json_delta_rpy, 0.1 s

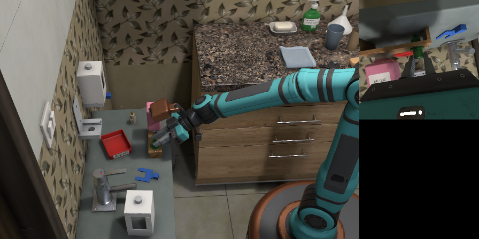R 689 -18 65, 76 38 -53, -45 89 -1, 23. Camera 365 931 1202, 17 -68 -72, -97 -24 0

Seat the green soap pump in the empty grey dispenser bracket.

{"arm": {"position": {"x": 0.0, "y": -0.3, "z": 6.0}, "grip": 0.00}}
